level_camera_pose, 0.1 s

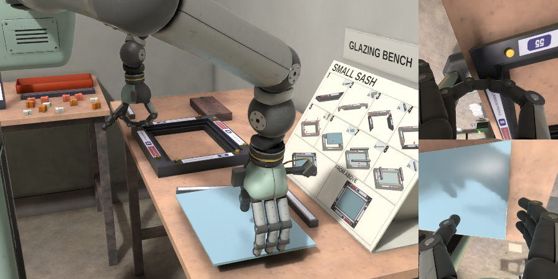R 83 471 804, -6 98 19, 31 20 -93, 99, tips 0 -59 145, 23 58 147, 0 58 147, -23 58 147. L -227 513 1471, 1 100 0, 100 -1 0, 0, tips 0 8 125, 23 -98 133, 0 -6 127, -23 -102 129. Base. Camera 548, 0 35 94, 100 1 0
R521618451494598519531520407099t500500500i500500500m500500500r500500500 L443628618501600500600499500000t500500500i500500500m500500500r500500500 B500500500

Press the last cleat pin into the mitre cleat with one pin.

R521618451494598519531520407100m500501500 L441632619500600500600500500000t500502504i500495495m500501504
